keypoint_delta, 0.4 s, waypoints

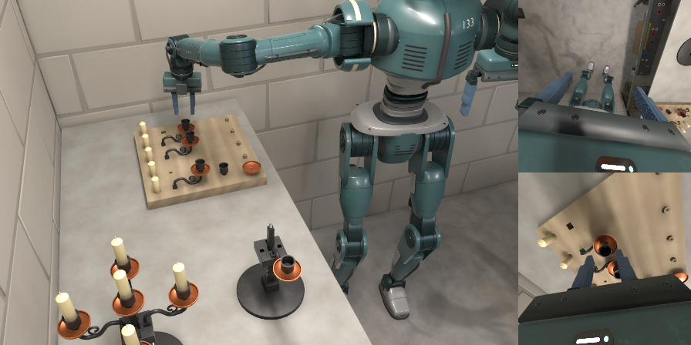R -246 776 1270, -6 100 -3, 100 6 5, 39. L 477 523 850, 0 100 0, -99 0 -10, 110. Base. Camera 1780, -1 63 78, 100 2 0

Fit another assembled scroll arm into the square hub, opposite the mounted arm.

R498545496500500502500500502 L500500500 B500500500
